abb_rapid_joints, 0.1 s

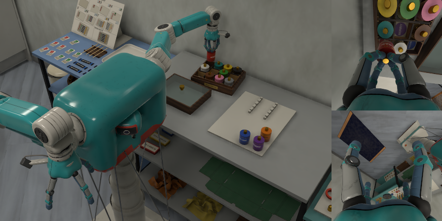R joints 9 146 3 85 -34 102 92, 308 -459 1306, 0 0 -100, 0 100 0, 126, tips 0 -73 123, 72 0 123, 0 72 123, -72 0 123. L joints -55 62 67 67 -104 98 -96, -41 811 953, 1 0 -100, 83 -56 1, 10, tips 0 10 123, 13 0 123, 0 -14 123, -11 0 123. Torso joints 454. Base. Camera 916 -809 2109, -48 59 -65, 80 60 -3
T_ROB_R: MoveAbsJ [8.6,146.4,2.7,85.4,-33.6,102.4,92.2], vmax, fine, tool0;
T_ROB_R: g_MoveTo 126.1;
T_ROB_R: Set_thumb [0.0,-72.6,123.2];
T_ROB_R: Set_index [72.4,0.0,123.3];
T_ROB_R: Set_middle [0.0,72.4,123.3];
T_ROB_R: Set_ring [-72.4,0.0,123.3];
T_ROB_L: MoveAbsJ [-55.0,61.8,67.0,66.6,-103.7,97.8,-96.3], vmax, fine, tool0;
T_ROB_L: g_MoveTo 10.1;
T_ROB_L: Set_thumb [0.0,9.9,123.2];
T_ROB_L: Set_index [12.5,0.0,122.8];
T_ROB_L: Set_middle [0.0,-13.6,122.9];
T_ROB_L: Set_ring [-10.8,0.0,122.6];
Set_torso [453.9];
Set_base [0.0,0.0,0.0];

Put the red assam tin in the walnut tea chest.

T_ROB_R: Set_index [72.3,0.0,123.3];
T_ROB_R: Set_ring [-72.3,0.0,123.3];
T_ROB_L: MoveAbsJ [-54.0,61.3,64.9,64.0,-104.4,95.5,-98.8], vmax, fine, tool0;
T_ROB_L: g_MoveTo 0.0;
T_ROB_L: Set_thumb [1.0,-3.1,115.2];
T_ROB_L: Set_index [-7.5,-1.0,109.8];
T_ROB_L: Set_middle [2.0,6.4,110.9];
T_ROB_L: Set_ring [6.2,-1.0,111.7];
Set_base [0.1,0.2,0.0];
